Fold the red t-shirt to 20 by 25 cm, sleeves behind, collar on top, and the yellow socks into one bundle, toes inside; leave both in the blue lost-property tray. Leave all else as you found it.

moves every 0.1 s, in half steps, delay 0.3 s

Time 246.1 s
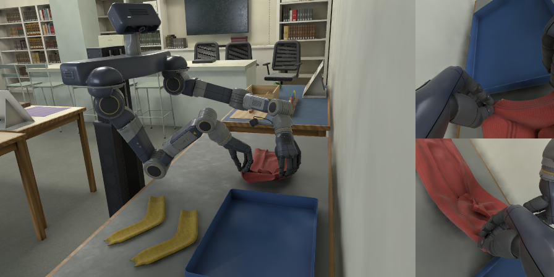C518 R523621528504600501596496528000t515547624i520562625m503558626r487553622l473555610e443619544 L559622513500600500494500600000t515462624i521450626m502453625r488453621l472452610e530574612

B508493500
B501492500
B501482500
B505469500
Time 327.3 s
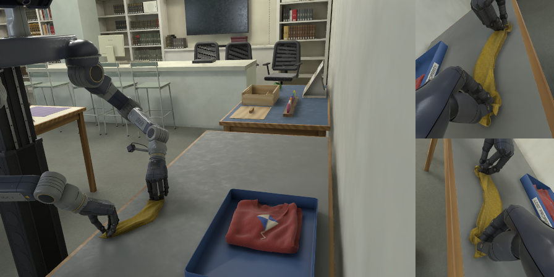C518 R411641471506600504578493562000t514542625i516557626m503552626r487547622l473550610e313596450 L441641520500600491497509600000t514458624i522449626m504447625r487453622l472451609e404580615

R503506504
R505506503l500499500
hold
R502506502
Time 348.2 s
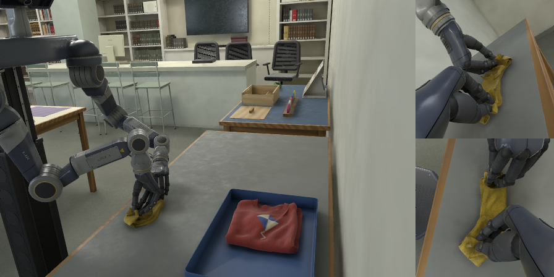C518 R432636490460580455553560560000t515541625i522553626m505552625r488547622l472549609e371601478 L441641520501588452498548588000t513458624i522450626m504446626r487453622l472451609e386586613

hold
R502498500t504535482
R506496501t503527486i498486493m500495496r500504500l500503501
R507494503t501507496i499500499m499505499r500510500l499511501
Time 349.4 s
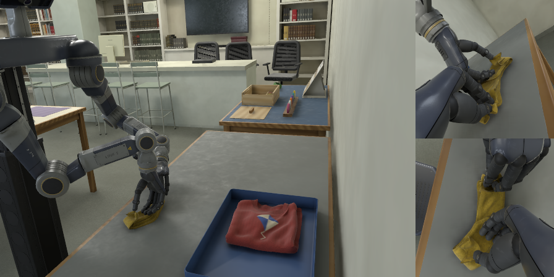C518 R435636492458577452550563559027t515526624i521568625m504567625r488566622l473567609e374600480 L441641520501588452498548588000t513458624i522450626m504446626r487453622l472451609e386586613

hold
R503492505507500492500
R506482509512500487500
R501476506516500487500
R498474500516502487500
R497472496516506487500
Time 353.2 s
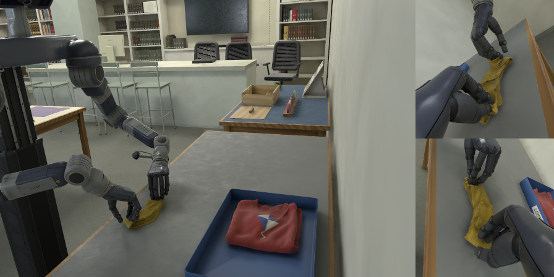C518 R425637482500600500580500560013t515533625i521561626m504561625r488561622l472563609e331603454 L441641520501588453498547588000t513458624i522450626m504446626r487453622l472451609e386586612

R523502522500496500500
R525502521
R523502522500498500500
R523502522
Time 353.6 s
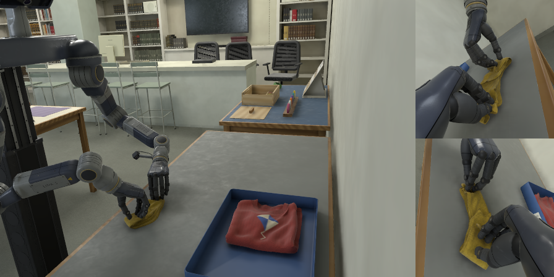C518 R430637487500600500579500562013t515533625i521561626m504561625r488561622l472563609e337605458 L441641520501588453498548588000t513458624i522450626m504446626r487453622l472451609e386586612

R525498523500498498500
R523492524
R515488515
R506484507
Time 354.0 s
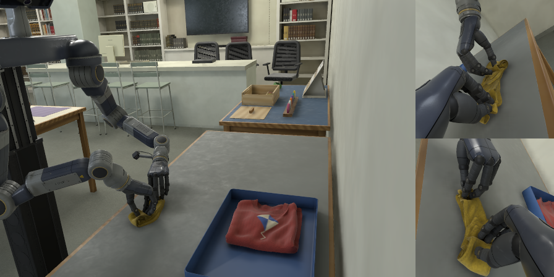C518 R435638491500600500578501563013t515533625i521561626m504561625r488561622l472563609e343606461 L441641520501588453498548588000t513458624i522450626m504446626r487453622l472451609e386586612

R500476502502502500500
R498470498500504500500
R499466496500504500500
R497468496
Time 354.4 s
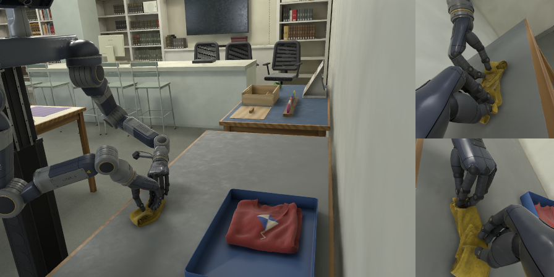C518 R439635495500600500578500563013t515533625i521561626m504561625r488561622l472563609e348606464 L441641520501588452498548588000t513458624i522450626m504446626r487453622l472451609e386586613

R497474495500502500500
R497480496
R498488498
R498496498
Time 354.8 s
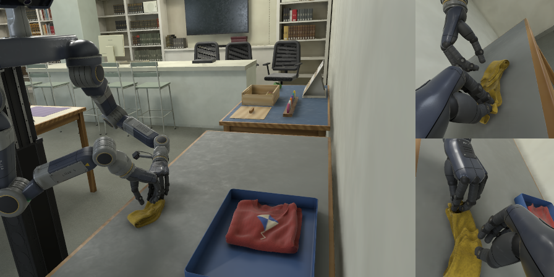C518 R439628494500600500579500561013t515533625i521561626m504561625r488561622l472563609e350606465 L441641520501588452498548588000t513458624i522450626m504446626r487453622l472451609e386586613

hold
hold
R496496491500502500500t500492500i500508500m500507500r500507500l500507500
R494494481500504500500t500484500i500516500m500513500r500513500l501513500 L498498498
R490490469500506500500t500478500i500522500m500519501r500519500l500518501 L498496498502500500500
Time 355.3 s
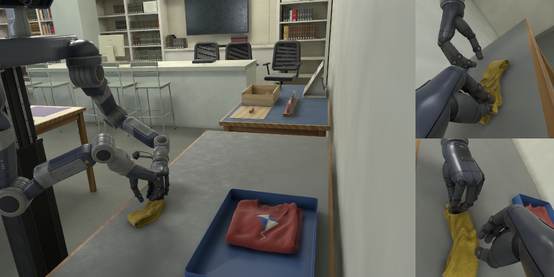C518 R439626494500600500579500561013t515533625i521561626m504561625r488561622l472563609e350606466 L441641520501588452498548588000t513458624i522450626m504446626r487453622l472451609e386586613

R488488460500508500500m500515500l500514500 L497494496504502499500
R487488449500508500500m500511500r500511500l500508500 L497492496504502499500
R486488444500510500500l500506499 L499492494504502501500
R486490442500512500500i500501500 L499490494506502501500
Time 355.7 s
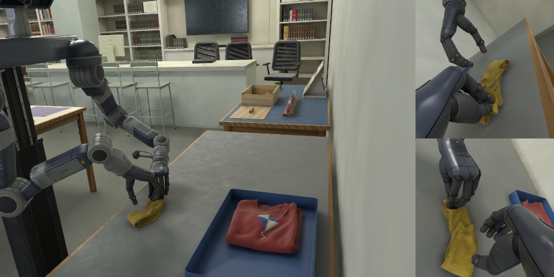C518 R438625489500600500582500558047t515516625i521579626m504576626r488577622l472579610e349606465 L441641520501588453498547588000t513458624i522450626m504446626r487453622l472451609e386586613

R486492442500512500500 L498486492510504500500
R485492440500514500500 L498484490514506499500
R487494437500514500500 L495482487516506499500
R489496437500514500500 L497480484518506498500
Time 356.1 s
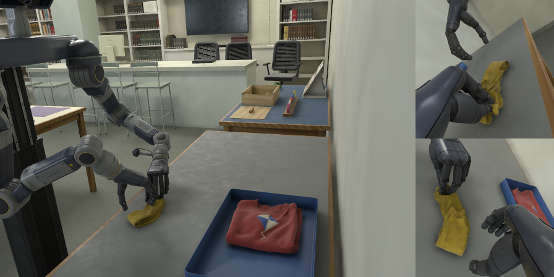C518 R435623477500600500586500551059t515510625i521584626m504584625r488584622l472587609e346606464 L441639519500590457500543590000t513458624i522450626m504446626r487453622l472451609e389585614

R487496439500516500500 L496480482518508498500
R487498446500514500500 L496482482518508498500
R487498449500514500500 L496484482520508498500e571464496
R488498453500514500500 L494484481522510497500
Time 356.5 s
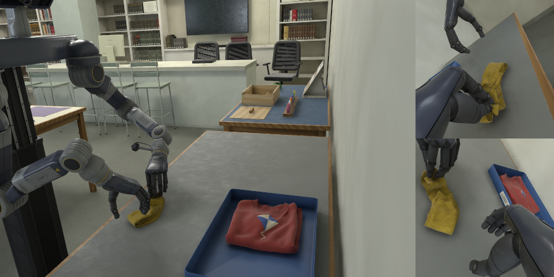C518 R433622464500600500591500541060t515510625i521584626m504584625r488584622l472587609e344606463 L441635517498595469505531595000t513457624i522450626m504446626r487453622l472451609e399579617

R489500457500512500500 L496486478522510496500
R490500459498512500500 L496488478522510496500
R490500463498514500500 L494488479522510496500
R491498467500512500500 L494490479520508496500
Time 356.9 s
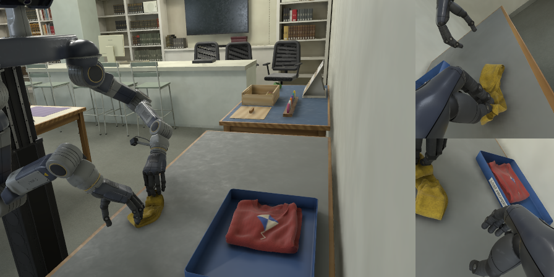C518 R431621453500600500595500532060t515510625i521584626m504584625r488584622l472587609e343606464 L440632513498599485512515598000t513457624i522450626m504446626r487453622l472451609e414572616

R491498475500510500500 L496492480518506496500
R492500483500508500500 L497494486514506497500
R496500489 L496496491510504498500
R497500495500502500500
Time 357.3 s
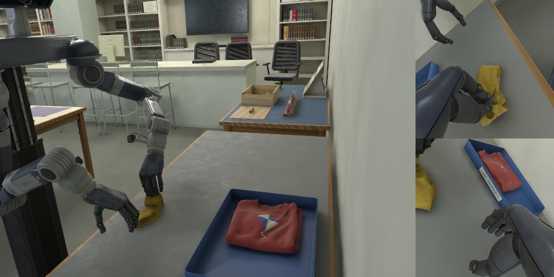C518 R429621445500600500597500523060t515510625i521584626m504584625r488584622l472587609e343606464 L440630509500600500519500598000t513457624i522450626m504446626r487453622l472451609e428567609

hold
L498498500
L498498500
hold
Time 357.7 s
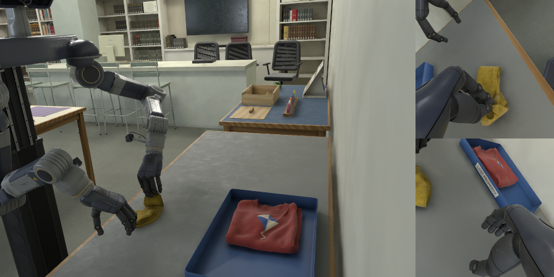C518 R429621443500600500598500520060t515510625i521584626m504584625r488584622l472587609e342606464 L440630508501600506521494597000t513457624i522450626m504446626r487453622l472451609e434565604

L498500498502502500500
L497500495506504499500
L496498489509504496500
L494498483513506495500
L493500477517510494500
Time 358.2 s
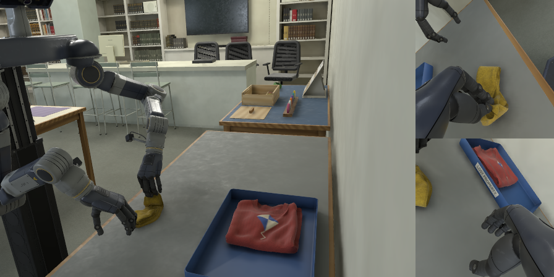C518 R429621443500600500598500520060t515510625i521584626m504584625r488584622l472587609e342606464 L439630508502600507522493597000t513457624i522450626m504446626r487453622l472451609e434565604

L492502473521512494500
L492502471523512493500e548476425
L490502471523512493500
L488502472523512491500
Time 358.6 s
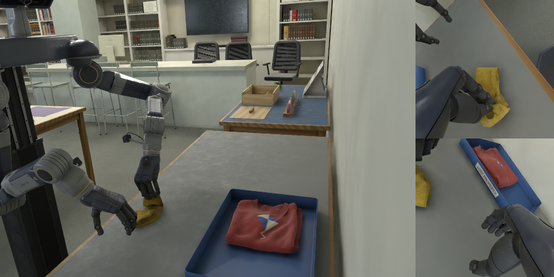C518 R429621443500600500598500520060t515510625i521584626m504584625r488584622l472587609e342606464 L439630504506598518527481594000t513457624i522450626m504446626r487453622l472451609e441562596

L488504472524512489500
L488506474524512489500
L489510476522510489500
L489512476520510490500m501512494
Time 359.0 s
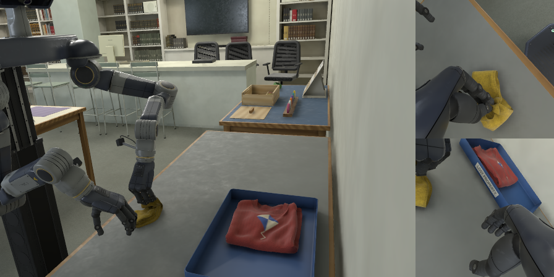C518 R429621443500600500598500520060t515510625i521584626m504584625r488584622l472587609e342606464 L437630498514593535534463586000t513457624i522450626m504446626r487453622l472451609e450558580

L490512480518510490500
L490512484516508490500
L492510489513506493500
L492506493507504496500
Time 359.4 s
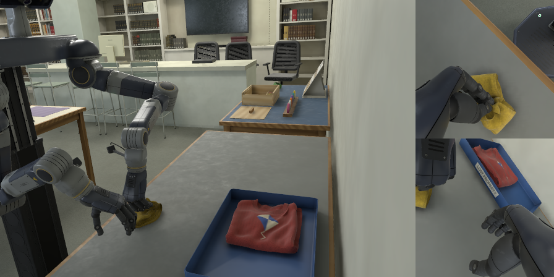C518 R429621443500600500598500520060t515510625i521584626m504584625r488584622l472587609e342606464 L436633493524584548537446576000t513457624i522450626m505446626r487453622l472451609e453556562

hold
hold
hold
hold
